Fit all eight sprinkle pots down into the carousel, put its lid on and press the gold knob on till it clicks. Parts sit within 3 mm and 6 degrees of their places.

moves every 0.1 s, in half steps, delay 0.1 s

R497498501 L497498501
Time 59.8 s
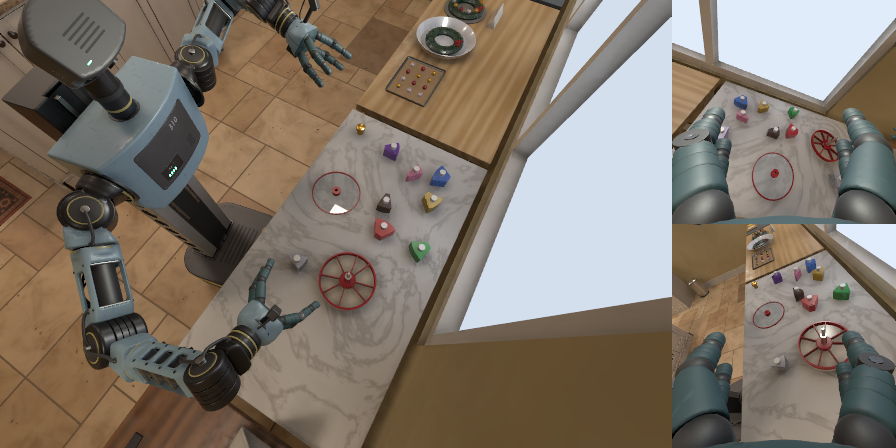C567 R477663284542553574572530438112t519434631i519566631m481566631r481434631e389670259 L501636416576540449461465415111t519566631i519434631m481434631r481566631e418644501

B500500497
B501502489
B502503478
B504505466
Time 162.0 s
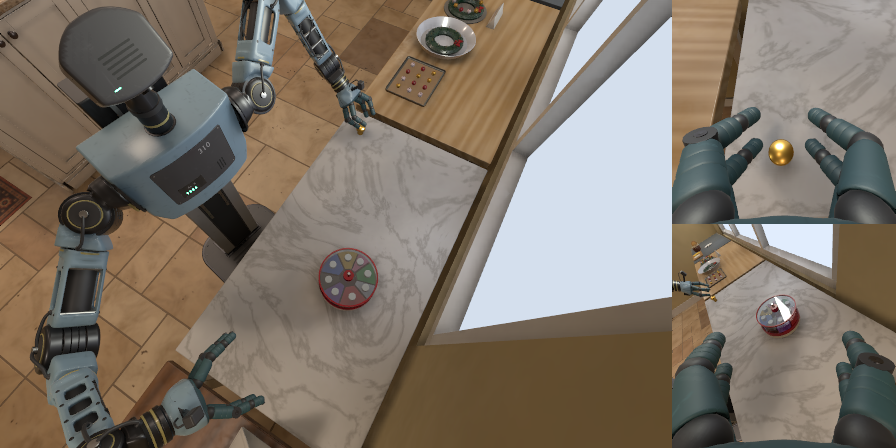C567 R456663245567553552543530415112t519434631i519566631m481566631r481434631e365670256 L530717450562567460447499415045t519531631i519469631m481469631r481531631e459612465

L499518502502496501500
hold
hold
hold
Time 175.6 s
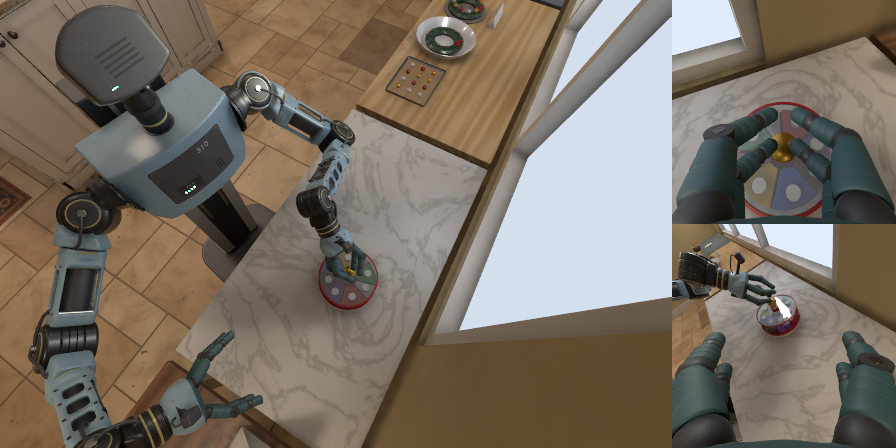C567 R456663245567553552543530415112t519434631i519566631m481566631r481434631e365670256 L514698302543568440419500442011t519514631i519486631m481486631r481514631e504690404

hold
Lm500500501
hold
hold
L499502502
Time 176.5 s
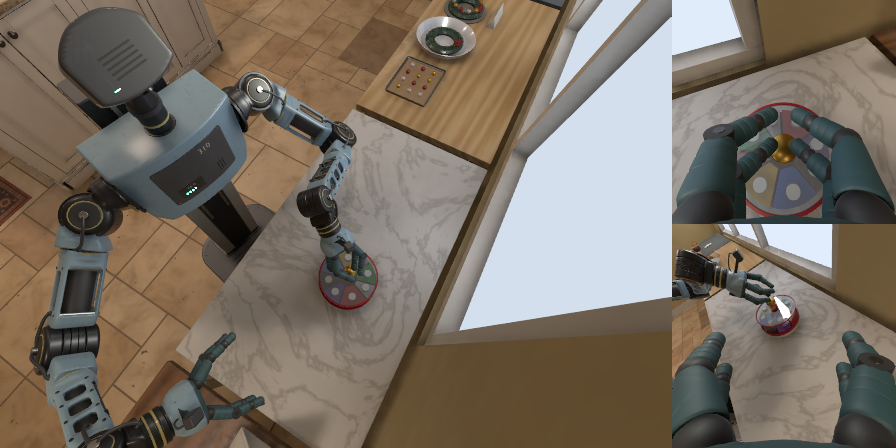C567 R457663244567553552543530415112t519434631i519566631m481566631r481434631e365670256 L514696302542568441419500442011t519514631i519486631m481486632r481514631e504690403

L504426540t500528500i500472500m500472499r500528500e520470510
L511430568t500528500i500472500m500472499r500528500
L513440589t500518499
L517454605
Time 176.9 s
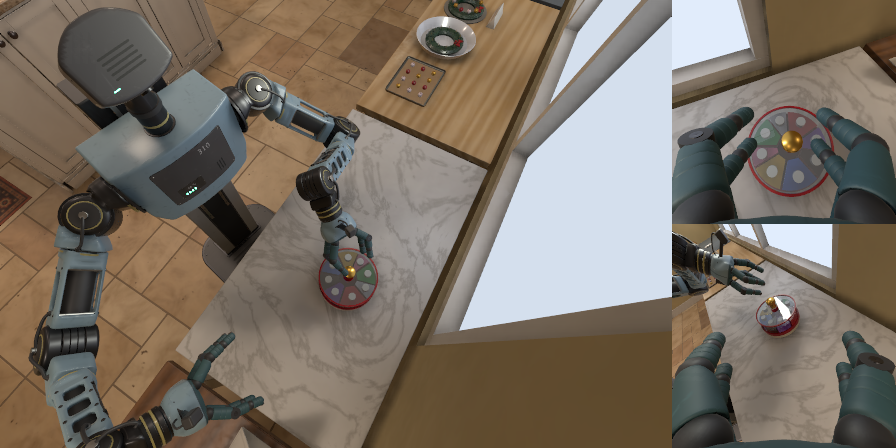C567 R456663245567553552543530415112t519434631i519566631m481566631r481434631e365670256 L515683311542568440419499442072t519545632i519457632m481457632r481544632e508685408

L518462607500500500500
L514470597
L513476580
L508486551r500501500
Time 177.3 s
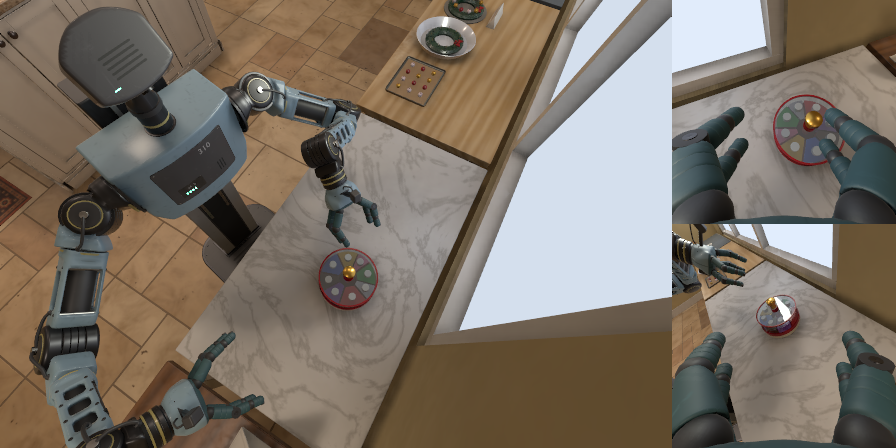C567 R456663245567553552543530415112t519434631i519566631m481566631r481434631e365670256 L518677327542568440418499442078t519548631i519453632m481453631r481547631e508682423

Le501486525
hold
hold
hold
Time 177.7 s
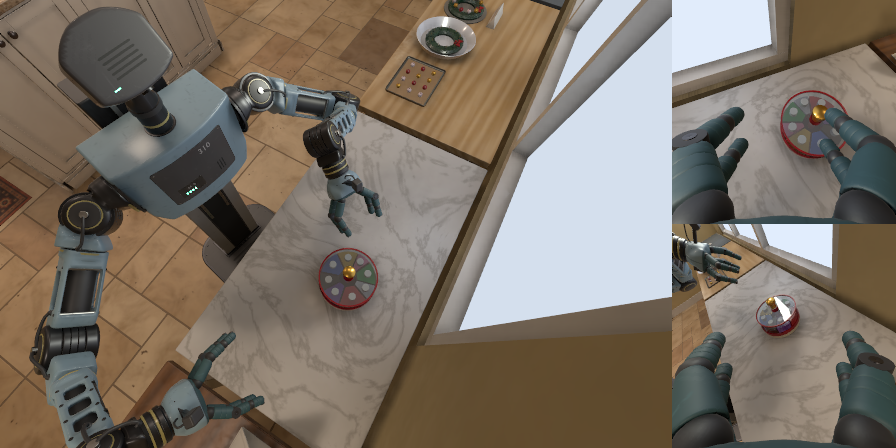C567 R456663245567553552543530415112t519434631i519566631m481566631r481434631e365670256 L518676330542568440418500442078t519548631i519453632m481453631r481548631e508680426

hold
hold
hold
hold
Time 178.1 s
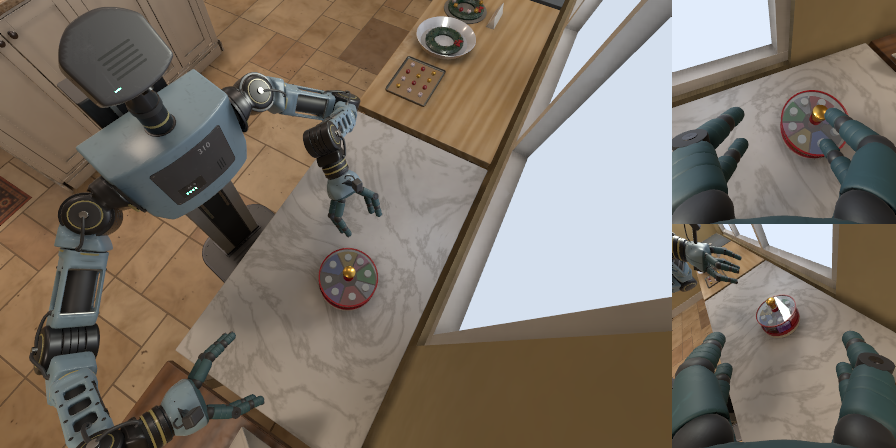C567 R456663245567553552543530415112t519434631i519566631m481566631r481434631e365670256 L518676330542568440419500442078t519548631i519453632m481453631r481548631e508680426

hold
hold
hold
hold
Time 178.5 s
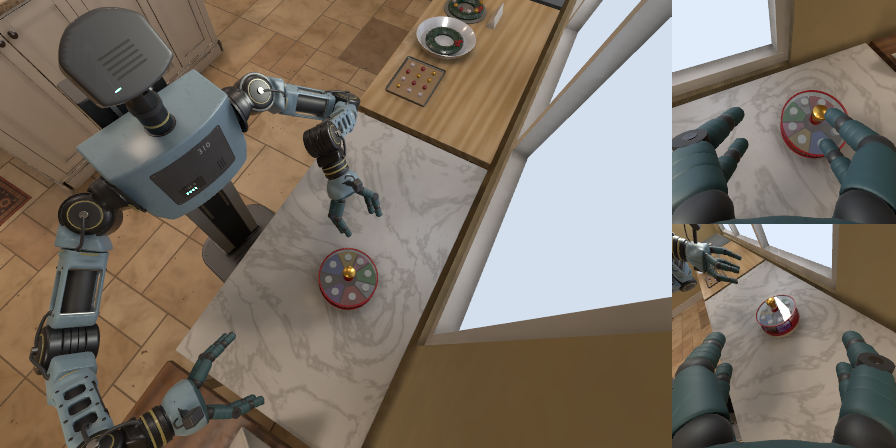C567 R456663245567553552543530415112t519434631i519566631m481566631r481434631e365670256 L518676330542568440419500442078t519548631i519453632m481453631r481548631e508680426

done
